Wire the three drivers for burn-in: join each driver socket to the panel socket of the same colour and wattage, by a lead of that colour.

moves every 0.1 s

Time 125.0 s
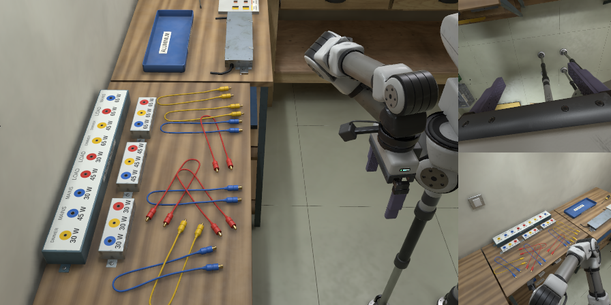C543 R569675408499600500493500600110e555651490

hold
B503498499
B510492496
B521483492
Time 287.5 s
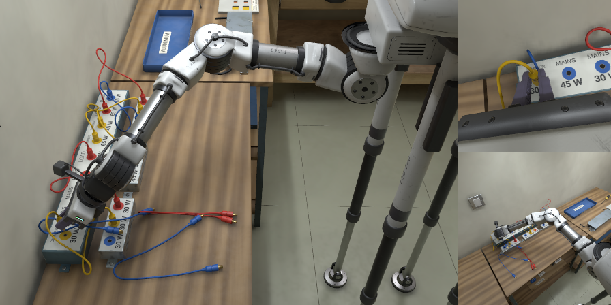C543 R400720430433574503504501600013e489650497

hold
hold
hold
hold
R500506500
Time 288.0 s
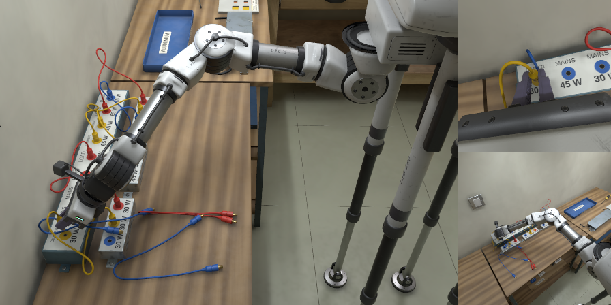C543 R400721430433574503504500600013e489650498

R500511499
R500512499
R500509499
R500507500
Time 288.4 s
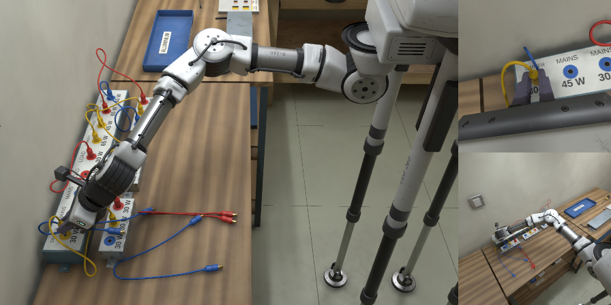C543 R399724430433574503504500600013e489652497

R500507500
R500506500
R500506500
hold
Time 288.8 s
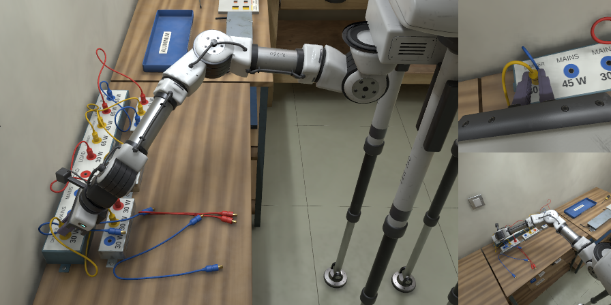C543 R399726430433574503504500600013e489653497

R500507500
hold
hold
R500495500
R500486501e501489500
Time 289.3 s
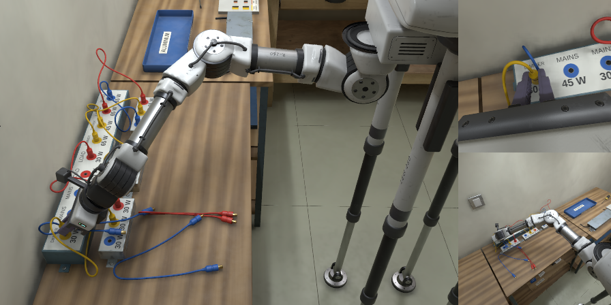C543 R400725430433574503504500600013e489653497

R498484502
R498492503
R499501503
R499505501
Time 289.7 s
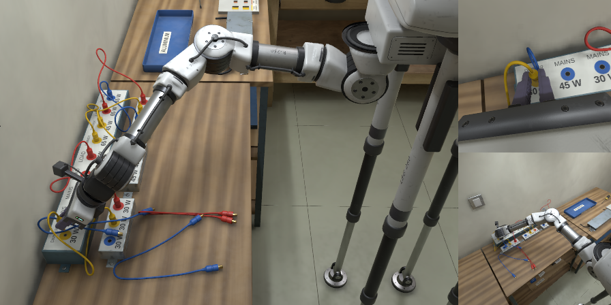C543 R399722431433574503504500600013e489651498

R500506500
R500505500
R500503500
hold
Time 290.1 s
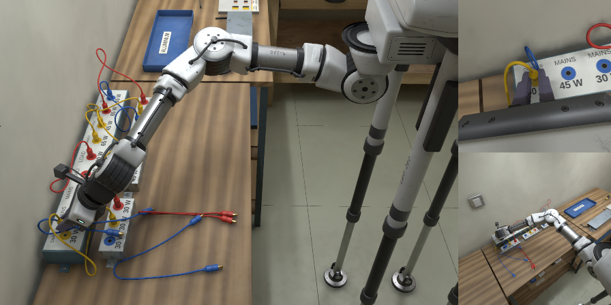C543 R399724431433574503504500600013e489652498

hold
hold
R500494500
R501488498
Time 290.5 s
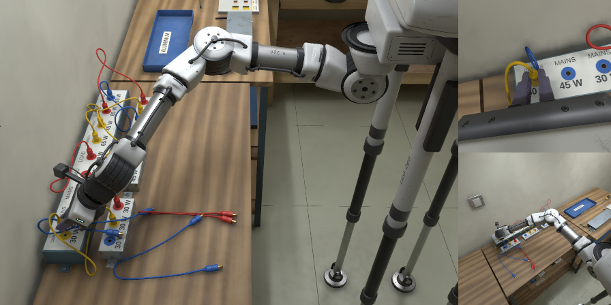C543 R399722431433574503504500600013e489651498

R506488492
R512494484
R513499481e500496488
R510501485
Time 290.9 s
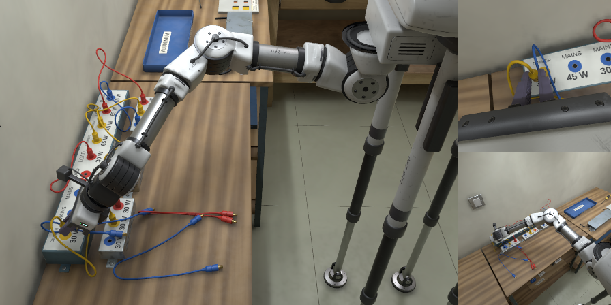C543 R403720425433574503504500600013e489649495

R501503499
R493504511
R487503518
R488502517
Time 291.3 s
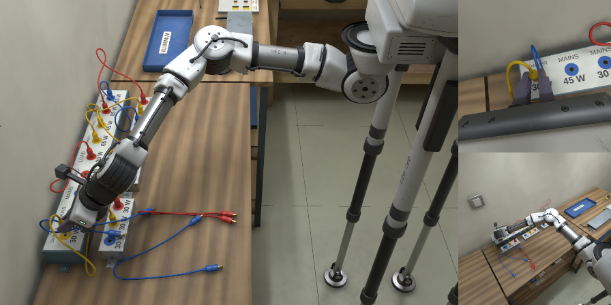C543 R400721429433574503504500600013e489650497

R492501511
R496501504
R499503500
R500505500
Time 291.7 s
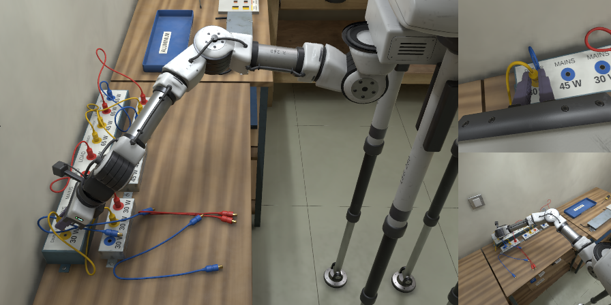C543 R399722431433574503504500600013e489651498

R500506500
R500505500
hold
hold
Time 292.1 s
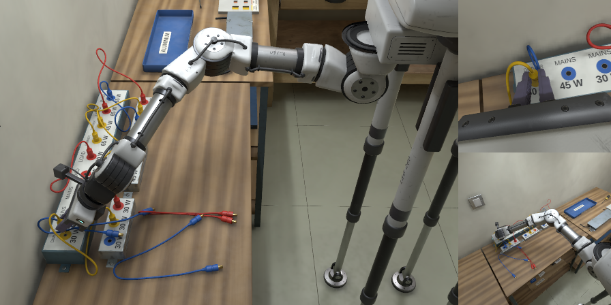C543 R399724431433574503504500600013e489652498

hold
R500503500
R500506500e500499497
R500509500e500501497
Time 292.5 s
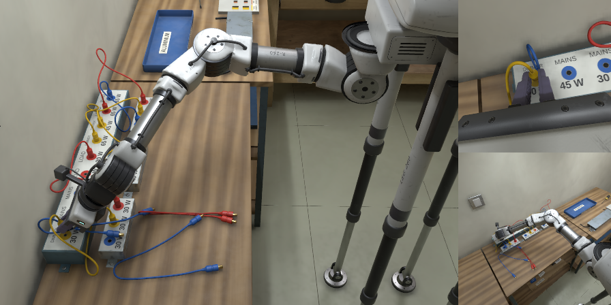C543 R399725431433574503504500600013e489652498

R500508500
R500508500
R500511500
R500514500
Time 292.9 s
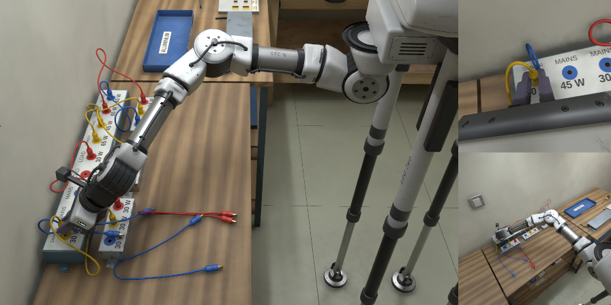C543 R399726430432573503504500600013e489653497

R500517500
hold
R500516500
R500511500
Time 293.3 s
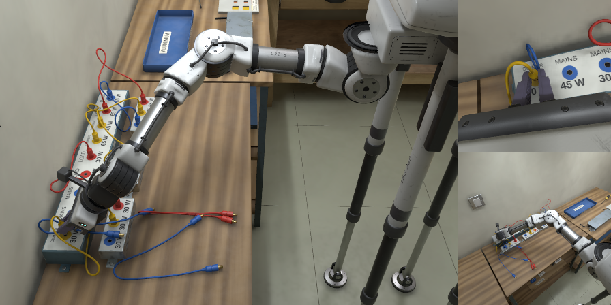C543 R399726430431573503504500600013e489653497

R500504500
R500499500
R500495500
R500494500500500500500
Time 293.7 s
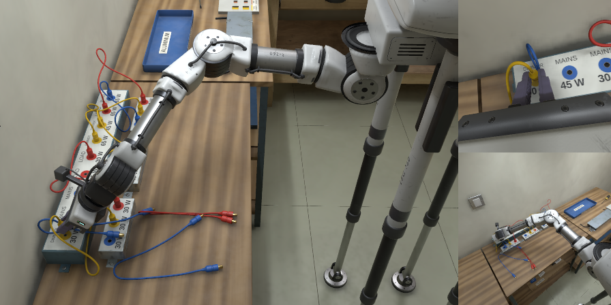C543 R399724430433574503504500600013e489653498

hold
hold
hold
R500503500
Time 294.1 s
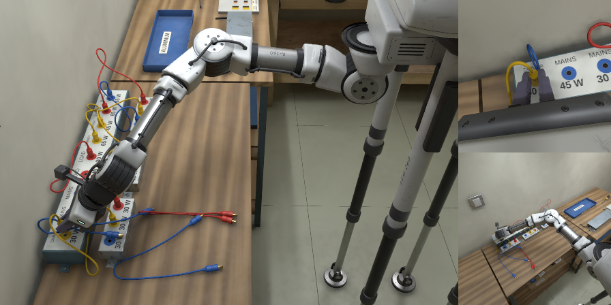C543 R399724430433574503504500600013e489652498

R500506500
R500509500e499503497
R500510500e499503497
R501511500e499504498
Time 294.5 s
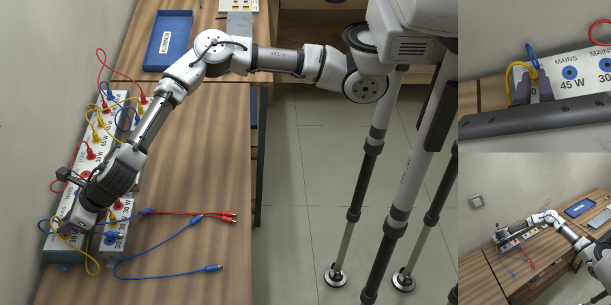C543 R399726431432573503505500600013e489653497

R500515500e499506498
R500519500
R500522500
R500523500
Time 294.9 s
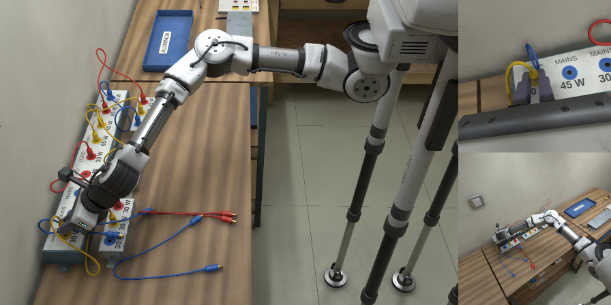C543 R399726431431572503505500600013e489653497

R500522500
R500515500
R500507500
R500501500
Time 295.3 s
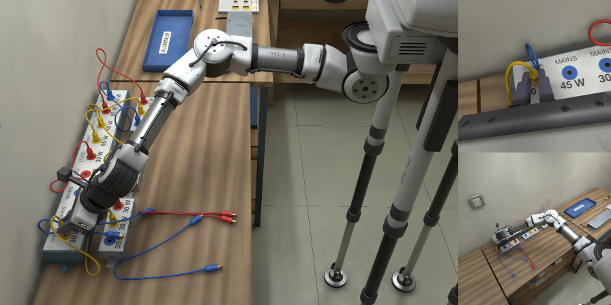C543 R399726431432573503504500600013e489653497

R500495500
R500494500
hold
hold
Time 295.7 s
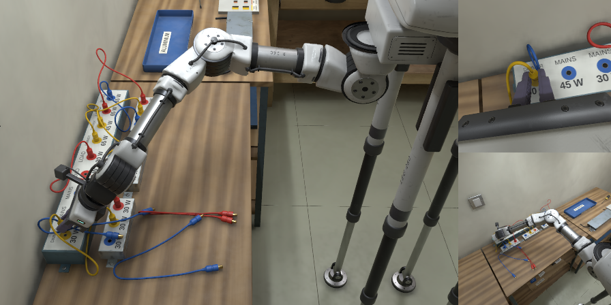C543 R399724431433574503504500600013e489652498

hold
R500501498
R501502497
R501503497
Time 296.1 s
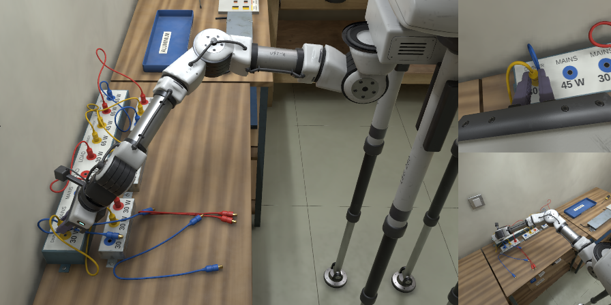C543 R399724430433574503504500600013e489653497

R500504499
R500504500
R500505500
R500505500
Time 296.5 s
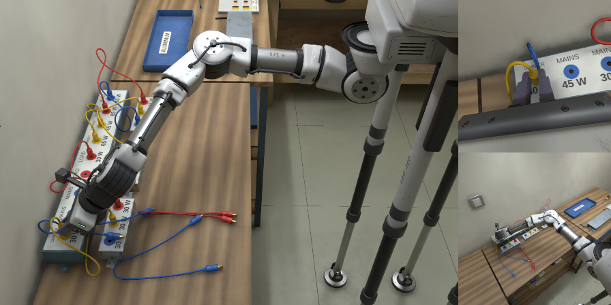C543 R399726430433574503504500600014e489654497

R500505500e500499497
hold
hold
hold
R500506500
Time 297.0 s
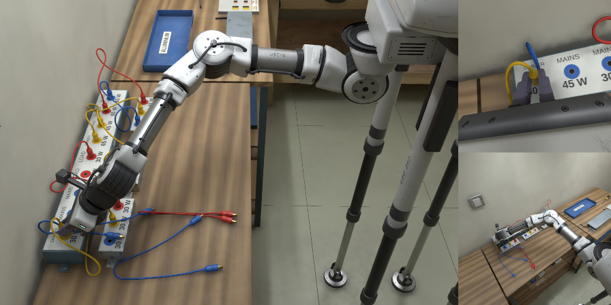C543 R399726430432574503504500600013e489653496

R501509500
R501511500
R500513500
R500515500
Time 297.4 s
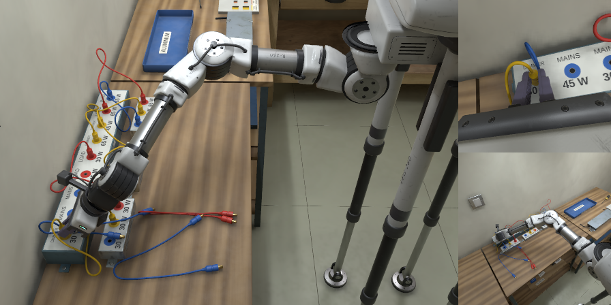C543 R399728430432573503504500600013e488654496

R500515500
R500517500
R500519500
R500520500
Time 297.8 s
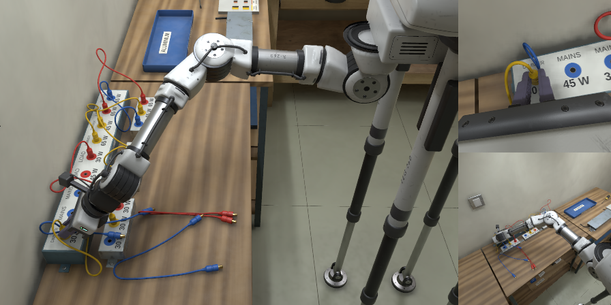C543 R399728430431572503504500600013e488655496

R500519500
R500513500
R500507500
R500502500
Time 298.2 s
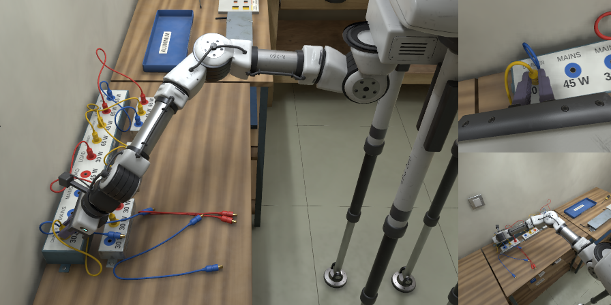C543 R399728430431572503504500600013e488655496

R500498500e501495500
R500497500
hold
hold
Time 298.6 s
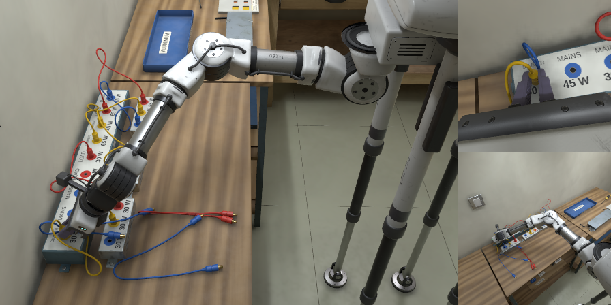C543 R399728430433574503504500600013e489654496

R500499500
hold
hold
hold
R500500500
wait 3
R500500500500500500515
hold
hold
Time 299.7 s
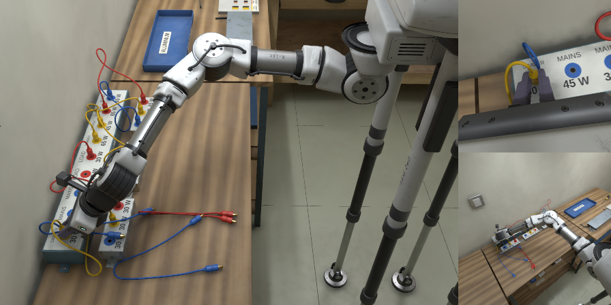C543 R399728430433574503504500600013e489654496

hold
hold
hold
hold
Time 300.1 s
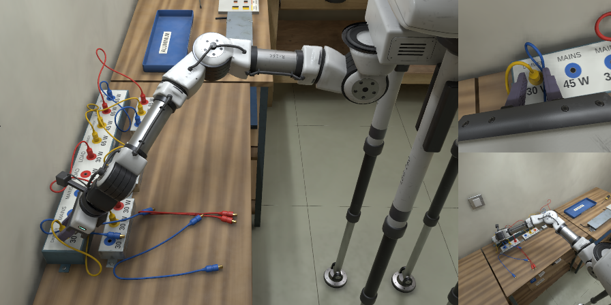C543 R399728430433574503504500600028e489654496

hold
R510488500
R520475500
R530463500e507468516
